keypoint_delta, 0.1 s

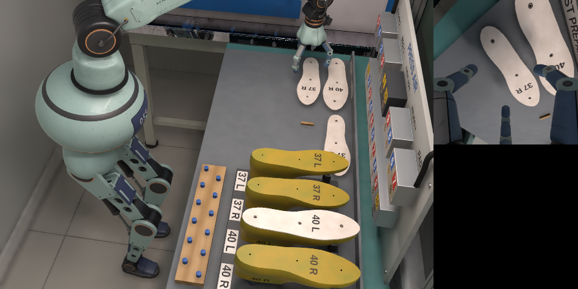R 309 1053 1353, 0 100 0, 29 0 -96, 108, tips 0 -62 147, 54 31 146, -53 31 147. Base. Camera 1137, 0 74 68, 100 0 0

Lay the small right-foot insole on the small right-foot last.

R505516501502500505499501495t500500500i500500500m500501500 B500500500
